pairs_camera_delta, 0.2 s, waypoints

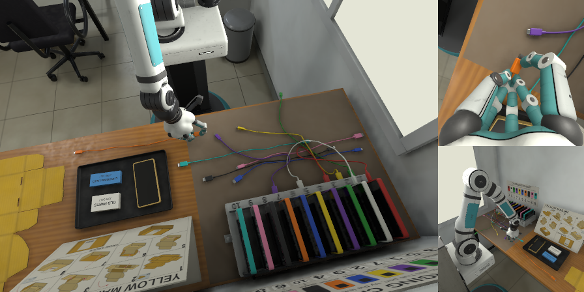R -105 -38 810, 22 36 91, -18 93 -32, 1, tips 0 -9 150, 38 -13 146, 6 3 150, -3 10 152, -5 0 150. Base. Camera 1599, -2 -39 -92

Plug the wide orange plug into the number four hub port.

position x=+4 y=+0 z=-1 rotation rx=-0.5 ry=+0.6 rz=+0.6 grip=-1 thumb thumb_x=+0 thumb_y=+13 thumb_z=-7 index index_x=-5 index_y=+2 index_z=-1 middle middle_x=-11 middle_y=-10 middle_z=-7 ring ring_x=+8 ring_y=-17 ring_z=-9 little little_x=+14 little_y=+3 little_z=-6 | base forward=+0 left=+0 turn_left=+0.0
